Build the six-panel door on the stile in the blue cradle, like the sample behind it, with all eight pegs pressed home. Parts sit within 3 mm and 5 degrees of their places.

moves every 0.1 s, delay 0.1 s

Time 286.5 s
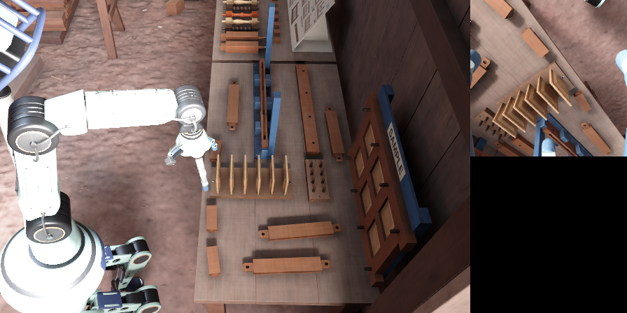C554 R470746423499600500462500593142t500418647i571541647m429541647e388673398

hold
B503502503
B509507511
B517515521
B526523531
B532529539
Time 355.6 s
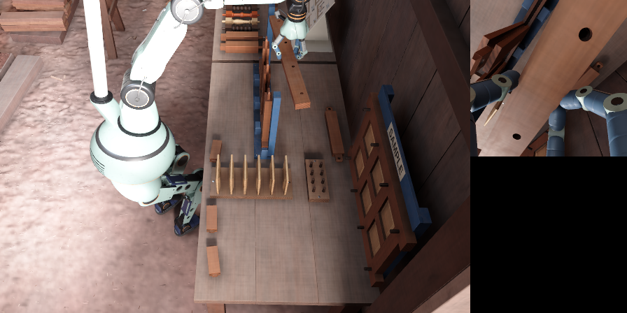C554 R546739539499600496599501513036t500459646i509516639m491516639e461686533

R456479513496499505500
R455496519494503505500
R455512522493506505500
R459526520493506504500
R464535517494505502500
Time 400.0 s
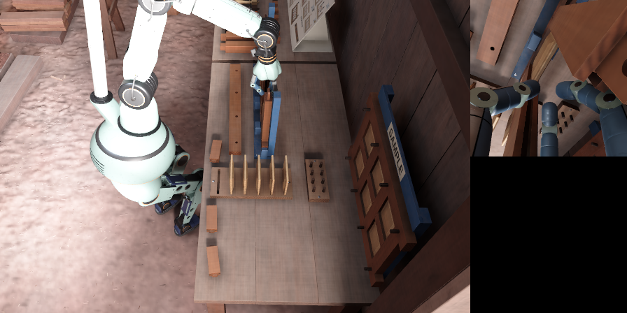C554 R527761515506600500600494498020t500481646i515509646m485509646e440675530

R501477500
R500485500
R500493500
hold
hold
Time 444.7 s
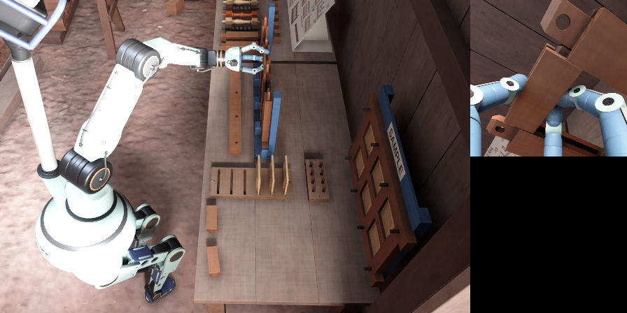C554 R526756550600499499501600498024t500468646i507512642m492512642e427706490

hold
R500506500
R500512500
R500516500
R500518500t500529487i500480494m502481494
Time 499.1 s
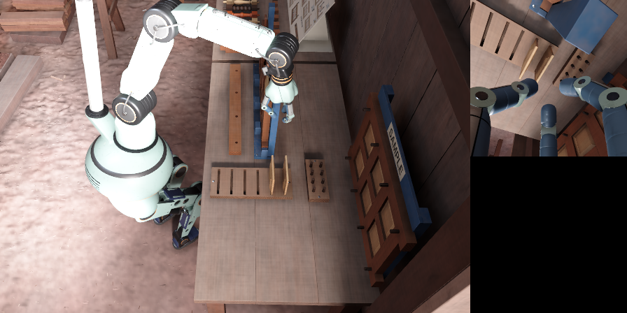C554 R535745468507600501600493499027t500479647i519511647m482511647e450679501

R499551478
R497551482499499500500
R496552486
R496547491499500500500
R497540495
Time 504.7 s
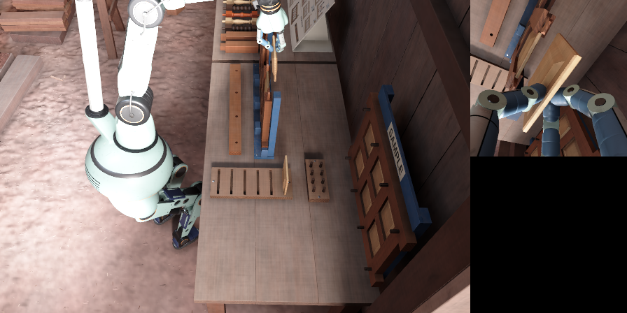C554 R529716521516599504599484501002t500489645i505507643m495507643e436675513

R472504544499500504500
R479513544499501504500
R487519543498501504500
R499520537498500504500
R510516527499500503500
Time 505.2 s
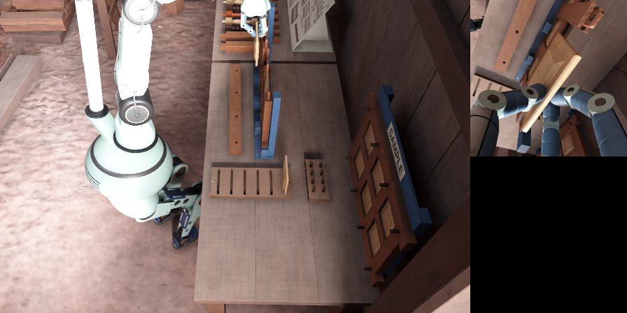C554 R517722544509600500600491500002t500489645i505507643m495507643e430673515

R515509514500500502500
R515503504
R510500500
hold
hold
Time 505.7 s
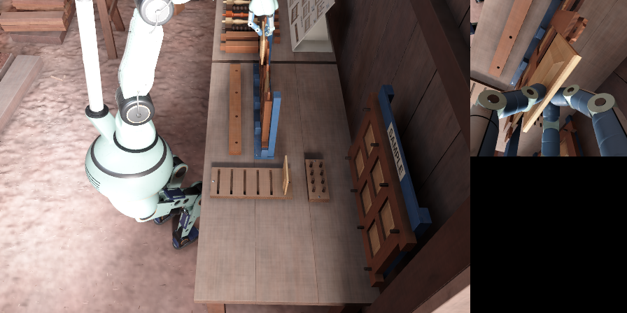C554 R523725550507600499600493500002t500489645i505507643m495507643e439676518

R499499499
hold
hold
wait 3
R504500500500500499500
R509501500501500499500
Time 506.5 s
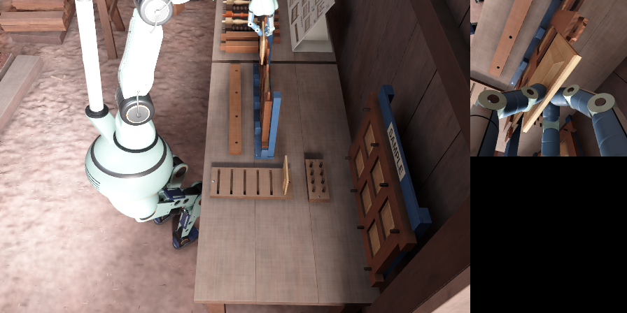C554 R523725549507600499600493500002t500489645i505507643m495507643e439676518

R510501500
R509502500
R505502499501500499500
R502502497503500499500
R500502495503500500500
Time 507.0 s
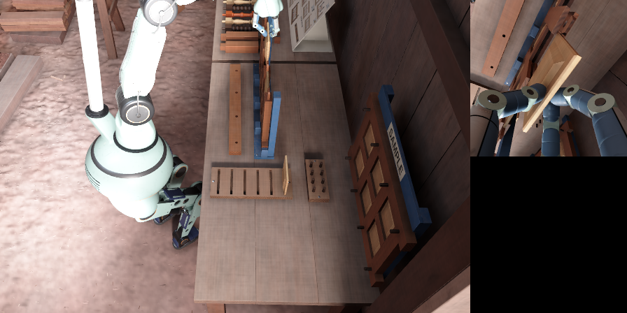C554 R527726549508600501600492500002t500489645i505507643m495507643e441677519

R500504496503500500500
R500505498
R500505499500500500500
R500506503497500500500
R500507506495500500500
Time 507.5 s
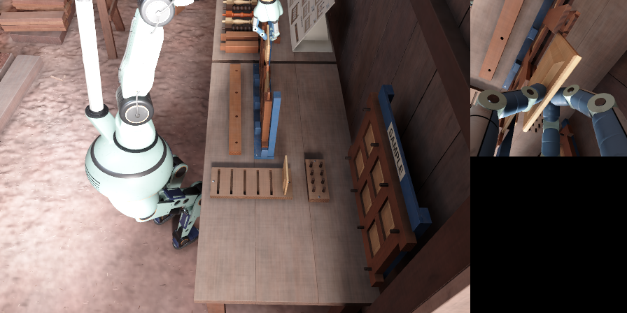C554 R527729548508600504600492500002t500489645i505507643m495507643e440677518

hold
R500501501
hold
hold
R500509500
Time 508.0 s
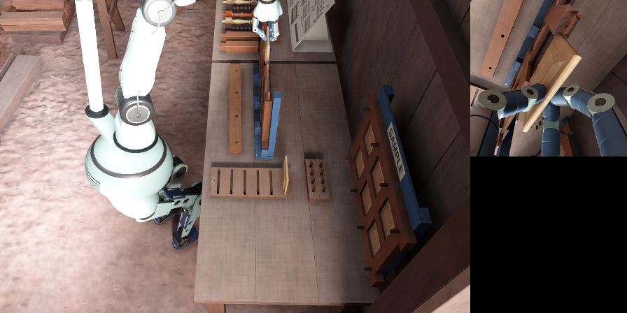C554 R527730549508600500600492500002t500489645i505507643m495507643e441677519

R500519500
R500529500
R500534500
R500534500499500499500
R500528500
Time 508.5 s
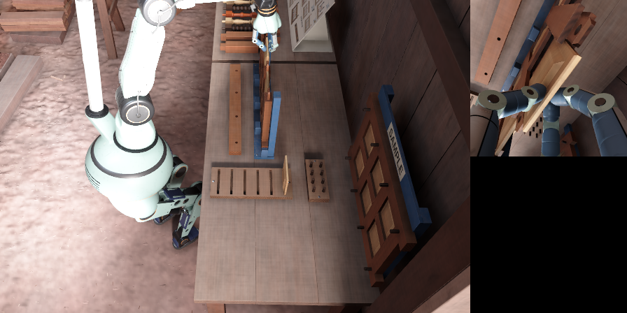C554 R527744549508600500600492500002t500489645i505507643m495507643e441677519

R499520500
R499513499
R500506500
R500502500
R500500500
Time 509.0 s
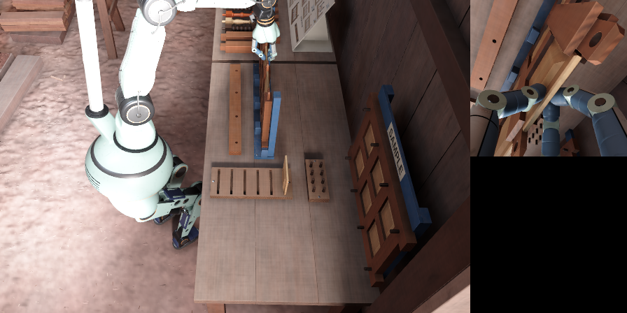C554 R527752549509600499600491500002t500489645i505507643m495507643e441677519

hold
Rt500521486i478484481m522485481
Rt500508496i492494495m508494495
Rt500499500i501500500m499500500
Rt500497500i503502500m497502500
Rt500496500i504502500m496502500
Rt500494500i507502501m493502501
Rt500494500i508502502m492502502
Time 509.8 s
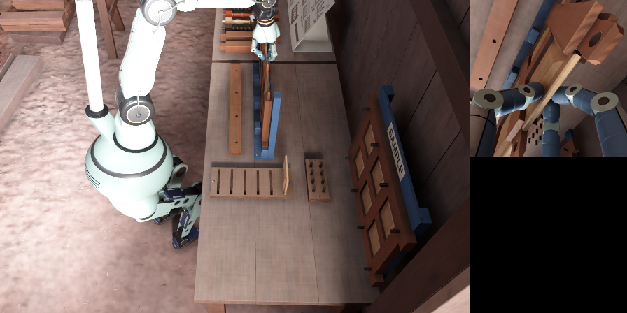C554 R527752549509600499600491500009t500485646i508508644m492508644e441677519

Ri507501502m493501502
Rt500498501i505501502m495501502
R500496500
R500492500i502500501
R500489500
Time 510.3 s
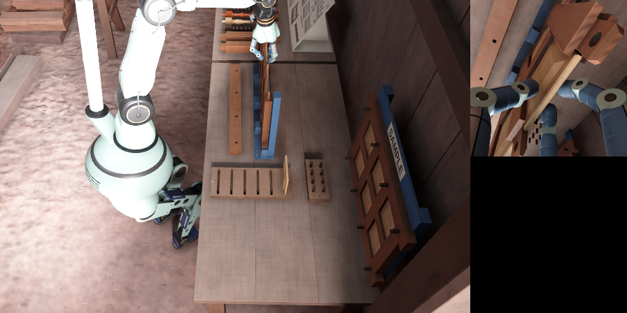C554 R527752549509600499600491500024t500479647i516510646m483510646e441677519

R500488500
R500490500
R500493500
hold
hold
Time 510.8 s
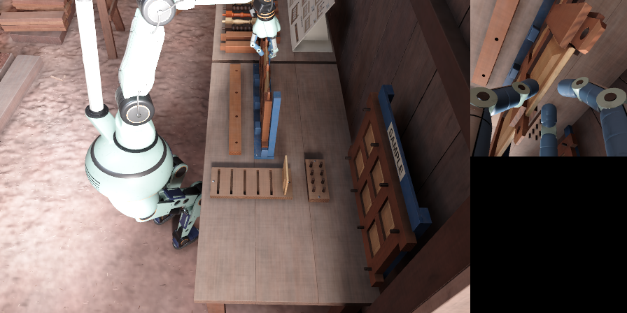C554 R527746549509600499600491500024t500479647i517510647m483510646e440677519

hold
hold
R511496495501501500500t500499500i502501500m498501500
R523492488
R532493477501501500500
R534498466501501500500
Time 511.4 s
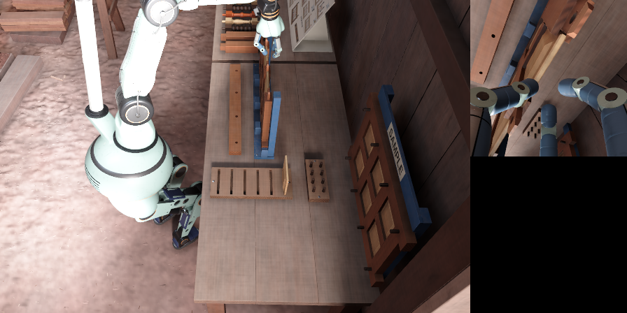C554 R532744547509600500600491499026t500479647i518510647m482511646e444678519

R529504457501500501500
R523510452500500501500
R518514451500501501500
R516516450499501502500
R516517451500501502500
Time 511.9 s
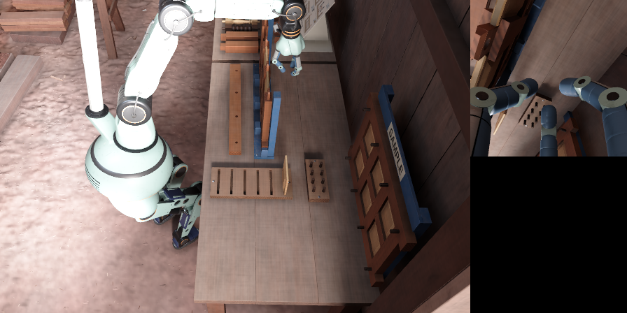C554 R547747524507600502600493498027t500479647i519511647m481511646e455683515

R516518451500501502500
R516518451500501502500
R517517452
R515518451501500501500
R512519450
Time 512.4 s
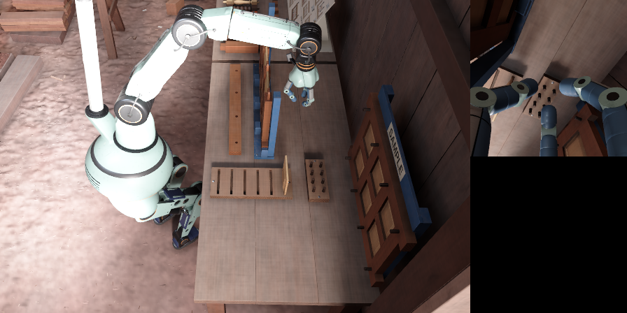C554 R556757498503600503600497497028t500479647i519511647m481511647e467690506

R507519450
R502519450500500500500
R493519451
R484520453499499499500
R474522461497498498500
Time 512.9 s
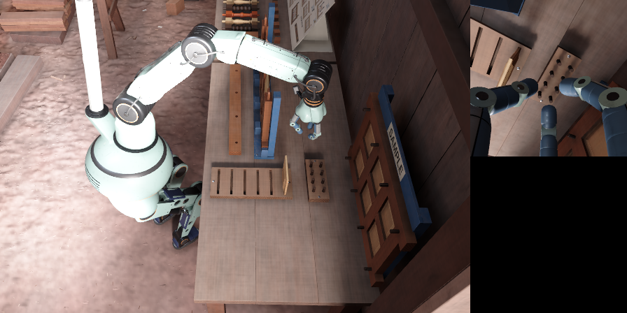C554 R558767470502600505600498497028t500479647i519511647m481511647e474696494

R469525469496498498500
R474528480
R483529489498499500500
R492525496
R498519499
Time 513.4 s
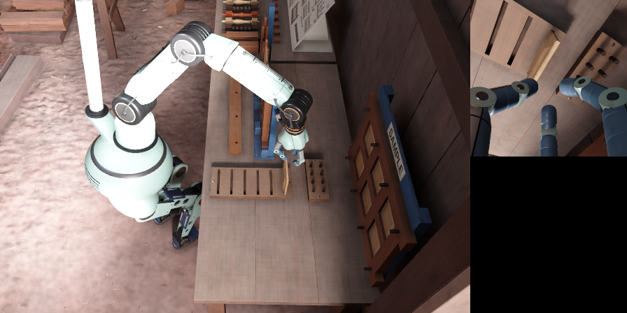C554 R545782455504600501600496500028t500479647i519511647m481511647e468691491

R500510500
hold
hold
R501505499
R501512498
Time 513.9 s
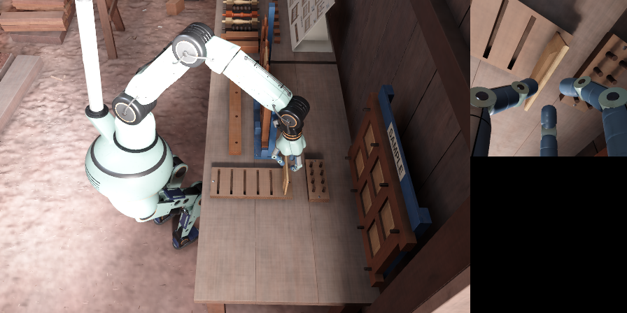C554 R544787455504600500600496500028t500479647i519511647m481511647e469692491

R501516499500501501500
R500517500
R500513500
R500509499
hold
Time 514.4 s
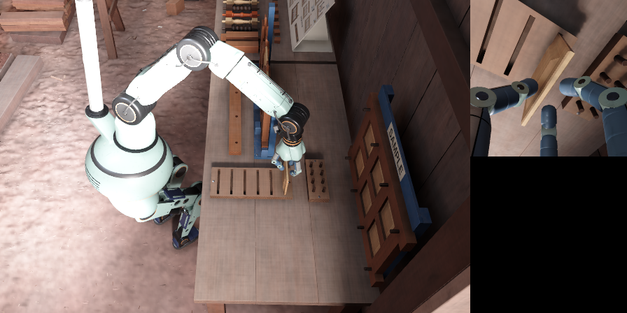C554 R545794454503600500600497499028t500479647i519511647m481511647e472694490

R500502500
Rt500507500i495497500m505497500
Rt500505499i496498499m503498499
Rt500513494i484491492m516491492
Rt500505500i496497500m504497500
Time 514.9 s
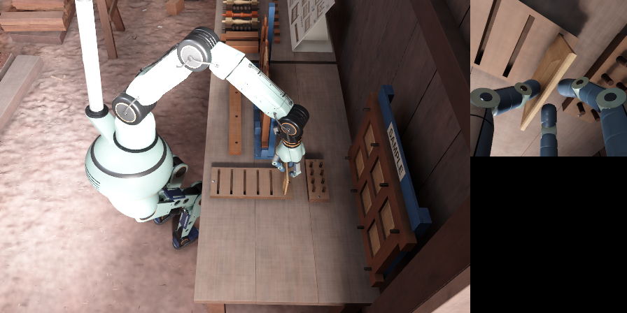C554 R545795454503600500600497499021t500483647i516509647m484510646e472695489

Rt500502501
Rt500496502i506503503m498500503
R500500500m501498501
Rt500512494i486491492m513492492
Rt500525486i472483480m525485480
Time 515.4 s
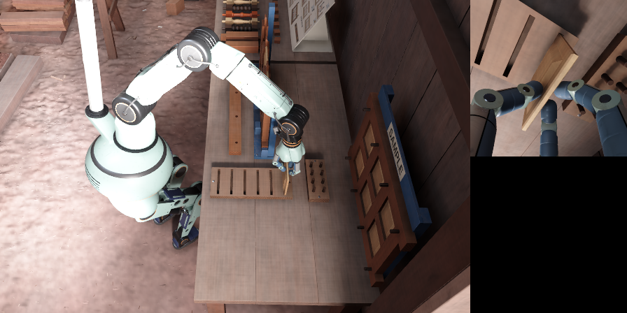C554 R545795454503600500600497499015t500484647i514509646m488507646e472695489

Rt500531480i465479469m531482470
Ri472482473m527482473
Rm527482474
Rt500528481
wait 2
R500487500
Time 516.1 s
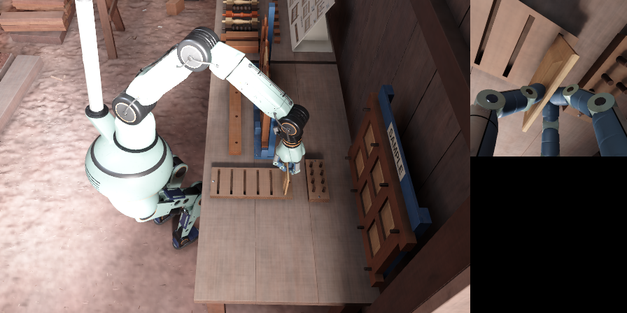C554 R545795454503600500600497499002t500488645i505506643m495506643e472695489

R501474501
R509463506
R518457512502501501500
R522457520503502502500
R522460526502502502500
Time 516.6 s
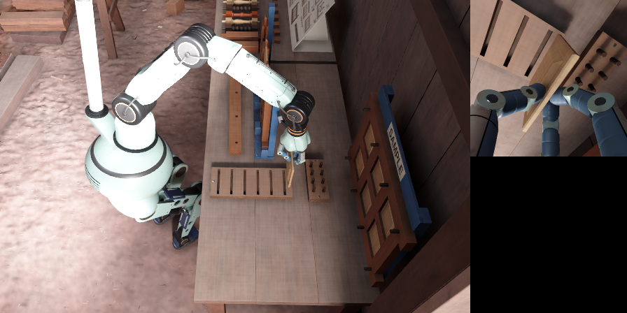C554 R549781457503600501600497499002t500488645i505506643m495506643e471693491

R518463532502501502500
R513464536
R506466539501501501500
R500468541
R495469543499500500500
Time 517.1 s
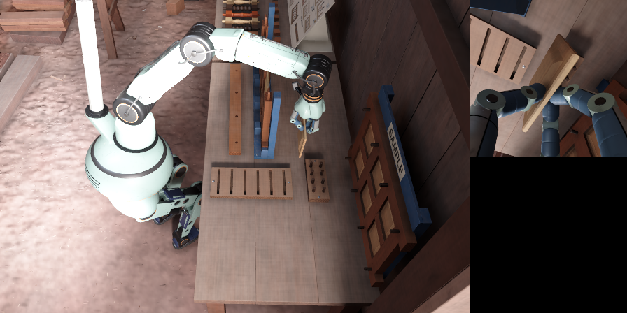C554 R557760475500600504600500496002t500488645i505506643m495506643e473694496

R491470544
R488471543499499499500
R485472542499499499500
R483472542499499499500
R482472542500499499500
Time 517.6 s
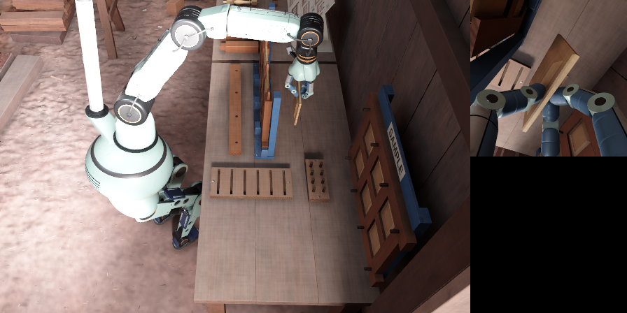C554 R552744498501600501600499497002t500488645i505506643m495506643e464688506

R482471542500499499500
R482470541500499499500
R482471540501499499500
R481471541
R480472541
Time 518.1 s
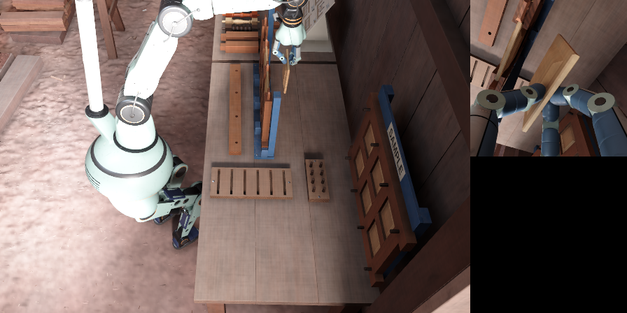C554 R542728520504600500600496498002t500488645i505506643m495506643e454682514

R480474541501499500500
R480477543
R479482545501500500500
R479489547
R480496548
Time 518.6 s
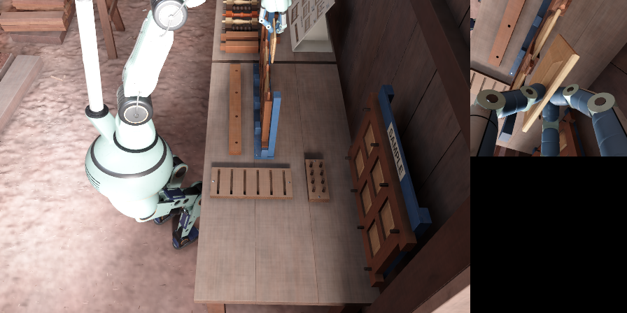C554 R531715544504600501600496499002t500488645i505506643m495506643e449680519

R482504548
R483511549
R485516548
R488519546
R496518538500500499500
